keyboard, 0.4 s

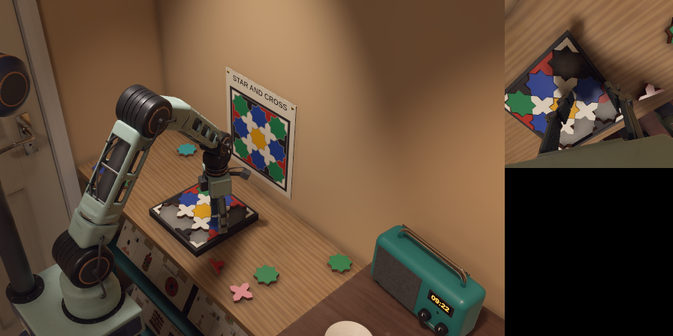R -95 1192 1266, 0 100 0, 32 0 -95, 71. Base. Camera 1241, 0 62 78, 100 0 0

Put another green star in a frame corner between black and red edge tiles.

> d19 r21 s8
